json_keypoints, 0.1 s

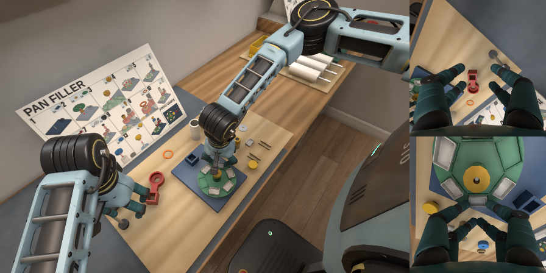R 407 -11 55, 8 -18 -98, 87 50 -2, 26, tips 19 -21 131, 19 21 131, -19 5 131, -19 -8 131. L 459 275 135, -1 0 -100, 78 62 -1, 43, tips 18 30 131, 19 -29 131, -19 -29 131, -19 29 131. Base. Camera 204 262 608, 43 -43 -79, -74 -67 -3
{"right": {"points": [397.7, 9.9, 173.1, 387.4, -22.9, 55.9, 427.0, 0.0, 55.0], "thumb": [18.6, -20.7, 131.0], "index": [18.6, 21.2, 131.0], "middle": [-18.6, 4.6, 130.9], "ring": [-18.6, -7.6, 130.7]}, "left": {"points": [459.7, 275.3, 255.1, 483.4, 294.7, 134.9, 434.3, 255.4, 135.3], "thumb": [18.4, 29.6, 131.0], "index": [18.6, -29.5, 130.8], "middle": [-18.6, -29.4, 131.2], "ring": [-18.6, 29.1, 130.8]}, "base": [0.0, 0.0, 0.000]}

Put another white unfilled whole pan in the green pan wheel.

{"right": {"points": [398.0, 5.3, 173.1, 386.1, -24.4, 55.0, 428.1, -0.1, 54.6], "thumb": [18.7, -23.3, 131.0], "index": [18.6, 23.3, 131.0], "middle": [-18.6, 6.6, 131.0], "ring": [-18.6, -9.7, 130.7]}, "left": {"points": [459.7, 275.4, 255.0, 483.6, 295.1, 134.8, 434.1, 255.6, 135.2], "thumb": [18.4, 29.8, 131.1], "index": [18.6, -29.8, 130.9], "middle": [-18.6, -29.3, 131.2], "ring": [-18.6, 29.3, 130.9]}, "base": [0.0, -0.1, 0.000]}
